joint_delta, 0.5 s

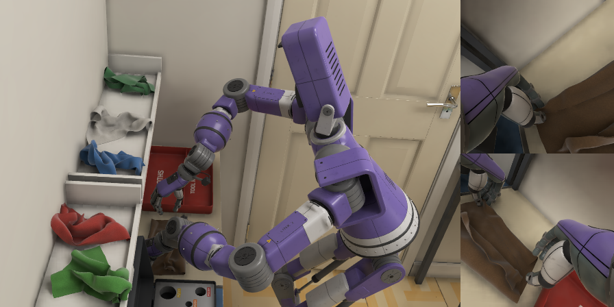R joints 108 39 -103 106 38 -56 71, 543 -74 72, 0 0 -100, 96 27 0, 33, tips 15 23 124, 21 71 125, 4 71 125, -13 71 121. L joints 93 38 -89 89 30 -52 68, 604 131 16, 5 0 -100, -100 8 -5, 6, tips 15 -35 125, 21 -57 126, 4 -57 126, -12 -58 122. Torso joints 375. Base. Camera 472 1266 1305, -7 -80 -59, -100 1 9

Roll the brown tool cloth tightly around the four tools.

Rt500500500i500500500m500500500r500500500 L495507501515491495508494t500493499i500510499m500508499r500510500 B500500500
